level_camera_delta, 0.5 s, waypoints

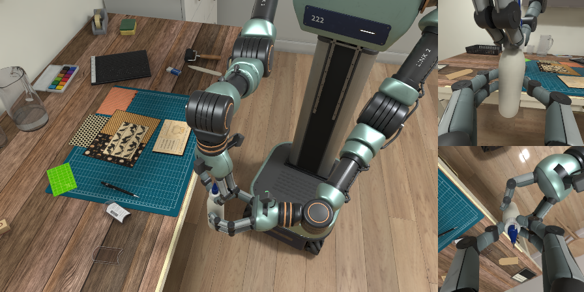R -9 643 434, 3 100 -4, 70 -5 -71, 18, tips 0 -18 145, 12 17 146, -12 18 147. L -5 715 429, -99 7 13, 13 0 99, 32, tips 0 25 145, 12 -24 146, -12 -25 146. Camera 833, 0 75 66, 100 0 0

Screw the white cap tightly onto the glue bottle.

R501500501502605498486t500521491i500486494m500483493 L500500500500500500486t500467484i500527489m500529489
